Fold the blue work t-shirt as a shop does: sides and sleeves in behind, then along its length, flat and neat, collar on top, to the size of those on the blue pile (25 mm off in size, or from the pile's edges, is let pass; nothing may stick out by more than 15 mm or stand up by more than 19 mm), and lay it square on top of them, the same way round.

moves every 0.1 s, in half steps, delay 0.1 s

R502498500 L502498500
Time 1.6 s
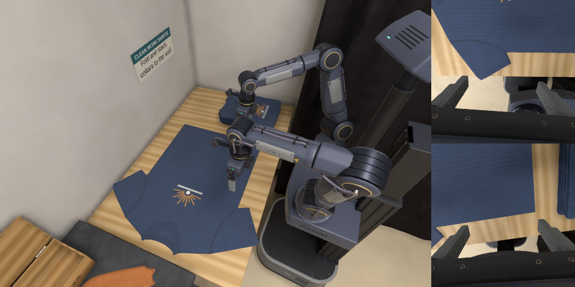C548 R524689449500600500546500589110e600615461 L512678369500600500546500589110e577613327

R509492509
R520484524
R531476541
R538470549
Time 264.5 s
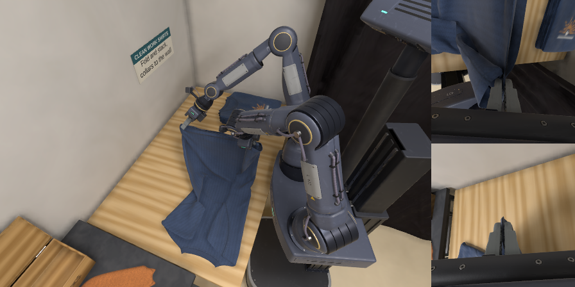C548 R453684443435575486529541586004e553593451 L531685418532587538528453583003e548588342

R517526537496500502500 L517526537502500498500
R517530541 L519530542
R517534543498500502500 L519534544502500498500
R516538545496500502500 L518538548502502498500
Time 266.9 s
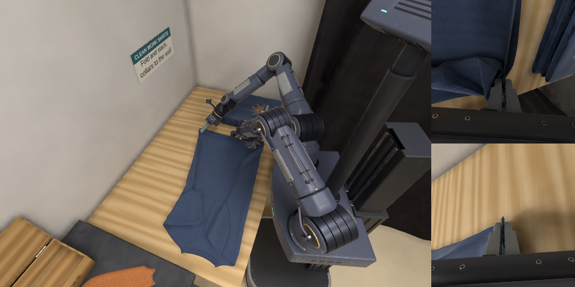C548 R467734486432570477527552581004e565640495 L546734461540583540527448581003e539629385

hold
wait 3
R502500500502502498500 L504502500
R502504502 L506506504498500502500
R504508506504500498500 L507512511494500504500
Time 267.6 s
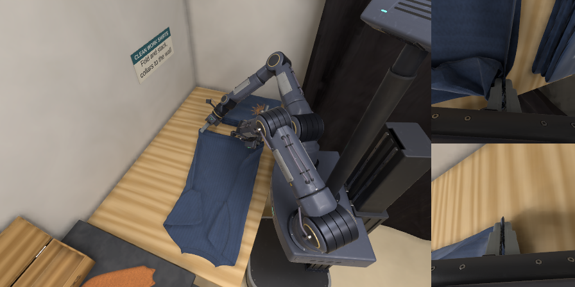C548 R467734486432570478528551581004e565639495 L546734461540583540527448581003e539629385

R505514512504498498500 L507514515492498505500
R507516515506498496500 L509520517491498507500
R507520515508500495500 L509522519491498509500
R507520515508500495500 L511524519489498509500
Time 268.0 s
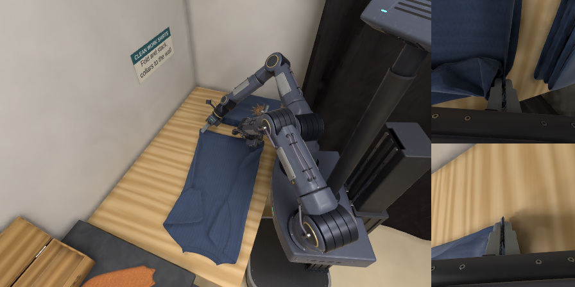C548 R468737489434572480528548583004e563640495 L547738465536587535529454584003e545633389

R505520516508500497500 L510522521489498509500
R507518517506498496500 L509520519491498509500
R505516512506498496500 L507516517491498507500
R505512508504500496500 L507512511494498506500
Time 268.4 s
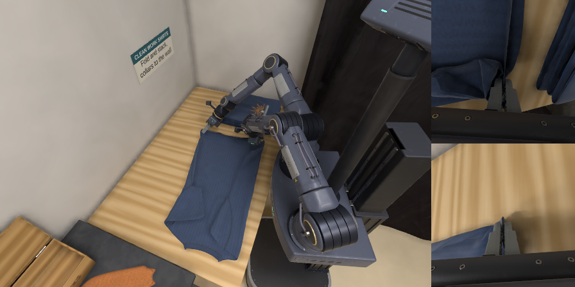C548 R469742492436575483529543586004e561641495 L549743469529591528530463588003e552640394

R504506506 L506508506496498504500
R502502502502500500500
hold
hold
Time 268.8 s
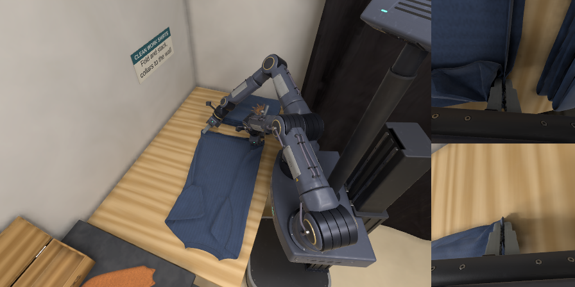C548 R469743494437576485529541587004e560642495 L549744471527593526530466589003e555644396

hold
hold
R502496498500500500526 L502500498500500500530
hold
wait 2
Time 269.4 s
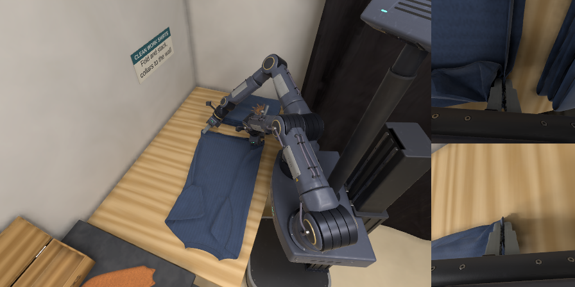C548 R469743494437576485529541587004e560642495 L549744471527593526530466589003e555644396

hold
L502498498
hold
hold
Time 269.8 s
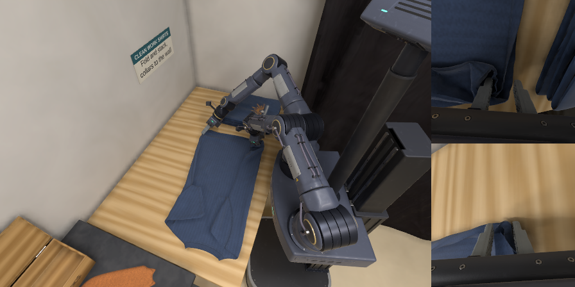C548 R469743494437576485529541587030e560642495 L549744471527593526530466589033e555643396

L500498496
R502494500 L496486494
R504488500502500498500 L495474492
R508480503502500496500 L493464491
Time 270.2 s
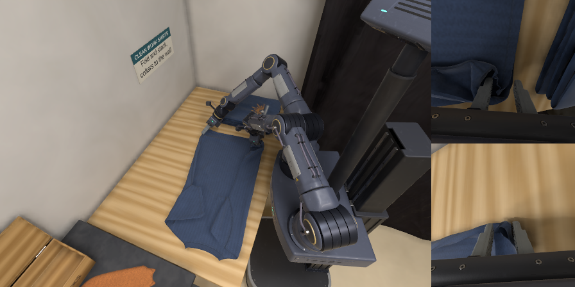C548 R469743494437576485529541587030e560642495 L549742471527593526530466589033e555643395

R508476503 L491460489
R508474505502498496500 L489460487
R508472501502498496500 L487458485
R506468498504496494500 L488460479502504502500e503468488
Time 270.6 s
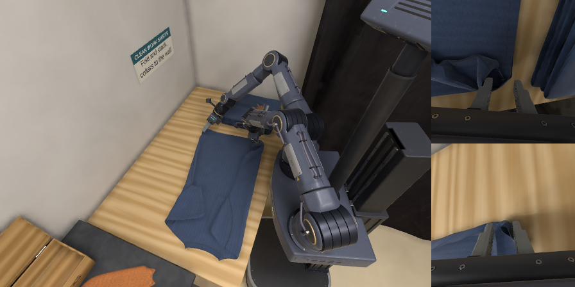C548 R471738495440578486529539587030e560636493 L546735469527593526530466589033e555636393

R506470496505494492500 L486464473502508504500
R503468492505492492500 L483464467501510508500
R503470490505490492500 L477462460503512508500
R501472486507490493500 L474462452503514508500
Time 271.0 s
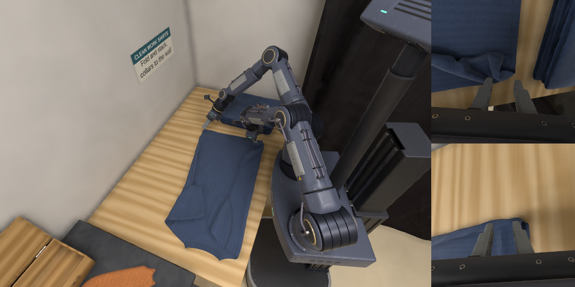C548 R471732494444582485527535590030e558629489 L543727463525593526536466587033e555628390

R499472486507490493500 L470464445503514510500
R497474482507490493500 L467464439503514510500
R495476482505492492500 L465468435503516510500
R496480478505492492500 L463472431503516510500
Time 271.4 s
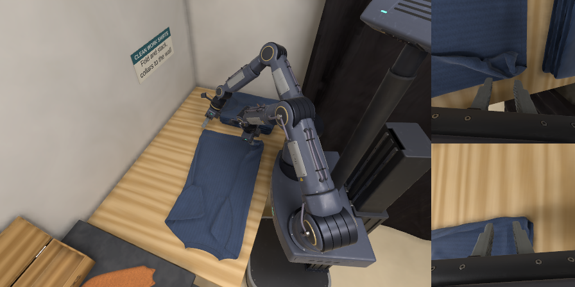C548 R471727491450585485522529593030e554622484 L536720452522594526547466582033e553617383

R494482479504492494500 L464480429503516512500
R494486479504494494500 L462486429501518512500
R495490484502496494500 L461492431501520512500
R495492486502496496500 L459496431499522512500e486478473
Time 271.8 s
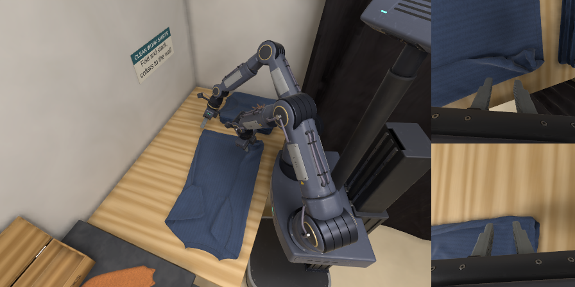C548 R470725488454588486519526595030e551618480 L529716439518595526558469575033e548608373

R497494490 L460498429495524514500e488482475
L457498430493526513500e486484477
R502496496 L455498430495526514500e482486474
L453498430495526514500
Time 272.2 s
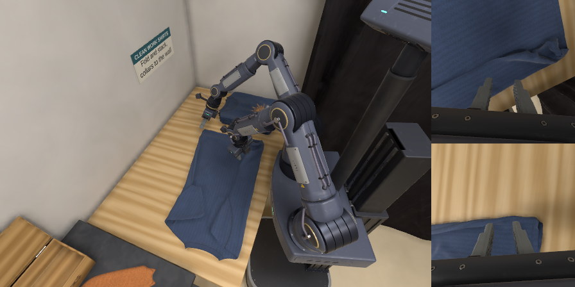C548 R469724486456589486518525595030e549617479 L519716423512597520574477563033e545603367

L453500430495524514500
L453498432495524514500
L453500432495524514500
L451500434495524514500
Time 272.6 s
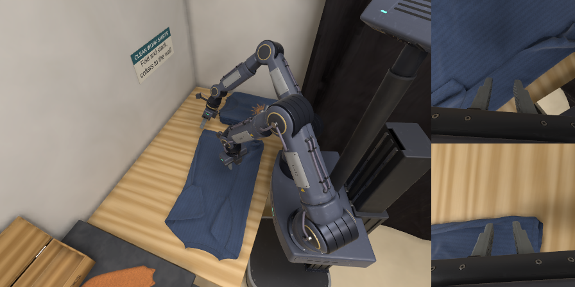C548 R469724486456589486518525595030e549617478 L509716409506599516586487549033e541600361

L453500436495524512500
L455498438495524512500
L455498440495524512500
L458500444495524512500
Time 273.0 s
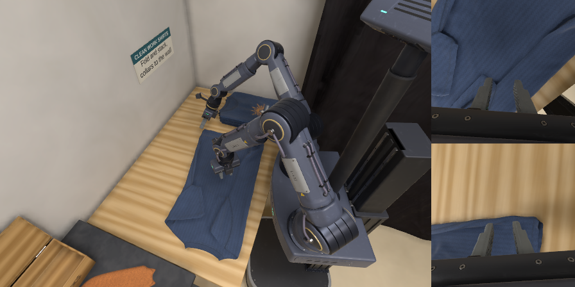C548 R469724486456589486518525595030e549617479 L500716397501599512594495535033e537598354

L458504444495524512500
L458508448495522510500
L460514451495520508500
L461520455495520508500
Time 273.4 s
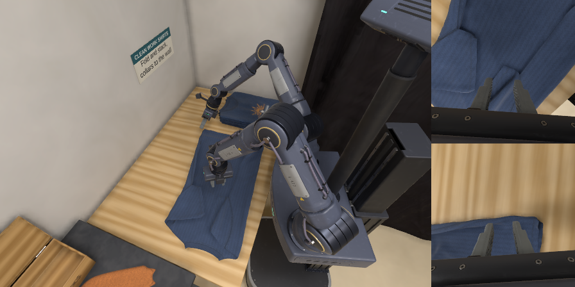C548 R469724486456588486518525595030e549617479 L490717385495599509599504517033e532598349

L465524459496520506500e472514494
L465526461498518506500
L467524463498516506500
L471524464496516506500
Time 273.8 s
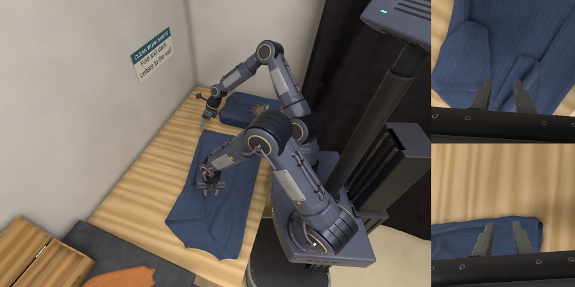C548 R469724486456588486518525595030e549617479 L483722378492599507600508504033e526600346

L472524470498516506500
L474522474498514506500
L476520476498512506500
L480518476498510504500
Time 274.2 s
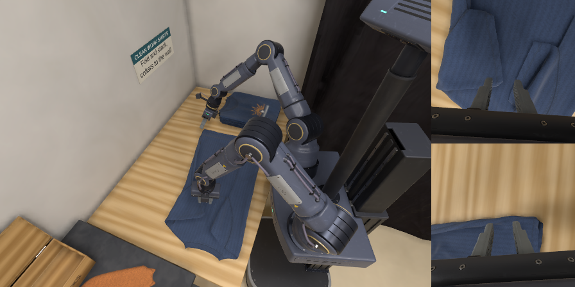C548 R469724486456589486518525595030e549617479 L476728371489599506599512492033e520604344

L483514481498508504500
hold
L500500496
hold
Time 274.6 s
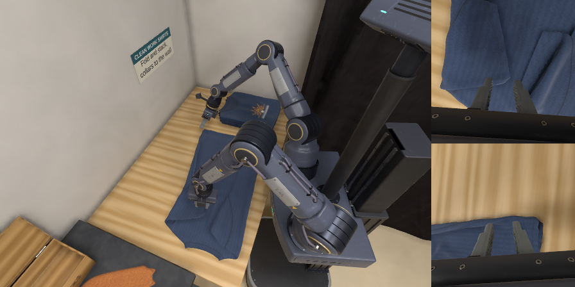C548 R469724486456589486518525595030e549617479 L473730368487599505598513487033e517606343

hold
hold
Re487496491
Re478490480
R500498498e472488476 L500500498
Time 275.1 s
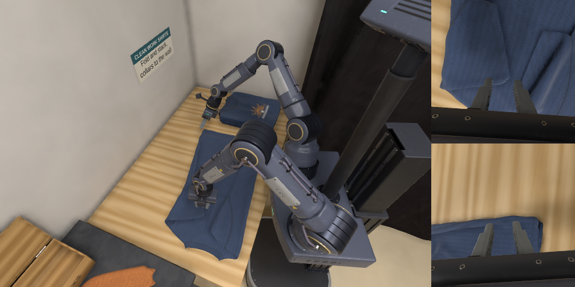C548 R469724486456589485518525595030e549617478 L473730368487599505598514487033e517606343

Re474490476
Re474490476
Re478492480
hold
